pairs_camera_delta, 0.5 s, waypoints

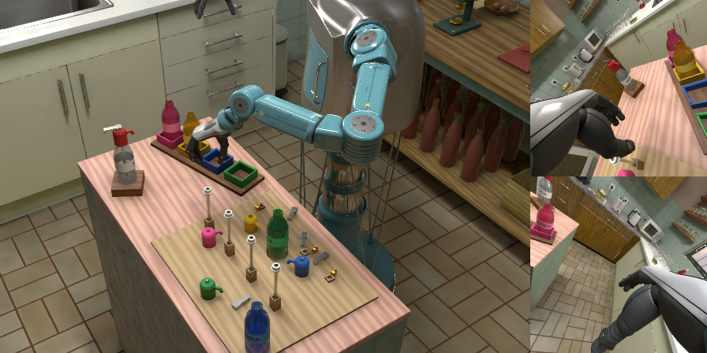R -166 -554 2207, 0 77 63, -98 13 -16, 96, tips 15 -12 123, 21 106 124, 4 106 125. L -141 -45 1671, 0 77 64, 99 9 -12, 38, tips 15 -20 125, 23 -73 126, 6 -73 125. Base. Camera 2098, 0 -77 -63

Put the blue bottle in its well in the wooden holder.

R: position x=+0 y=+0 z=+0 | L: position x=+51 y=+114 z=-145 rotation rx=-0.5 ry=-22.3 rz=-18.0 grip=+1 thumb thumb_x=+0 thumb_y=+0 thumb_z=+0 index index_x=+0 index_y=+0 index_z=+0 middle middle_x=+0 middle_y=+0 middle_z=+0 | base forward=+0 left=+0 turn_left=+0.0
